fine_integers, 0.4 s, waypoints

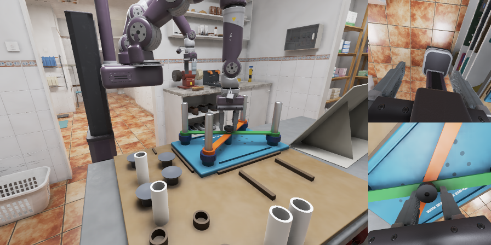R 317 -378 951, 0 0 -100, -88 48 0, 41. L 440 181 1136, 0 0 -100, 0 -100 0, 94. Base. Camera -109 -884 1192, 40 86 -32, 90 -43 -2
31746,-37786,95102,16047,-26994,22,4080,44022,18081,113587,31412,-2,-52,9400,0,0,0

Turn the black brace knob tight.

31043,-40268,95116,16008,-27009,-59,3992,43798,17964,113692,31414,-1,-15,9400,-15,-3,-4
